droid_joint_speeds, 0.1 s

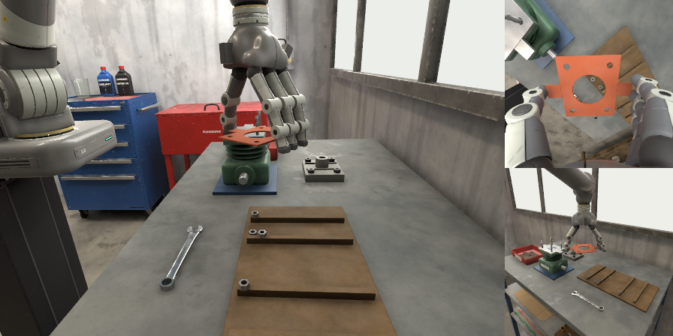R joints 31 24 18 94 -29 74 15, 594 -165 187, 0 -1 -100, 69 -73 1, 148, tips 0 -86 177, 30 83 180, 0 85 178, -30 96 176. Torso joints 742. Camera 608 -696 308, -4 94 -35, 100 3 -5

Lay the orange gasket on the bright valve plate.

[-0.06, -0.23, 0.35, 0.19, -0.06, 0.08, -0.31, 0.13, 0.000, 0.000, 0.000, 0.000, 0.000, 0.000, 0.000, 0.000, 0.000, 0.000, 0.000, 0.000, -0.005]
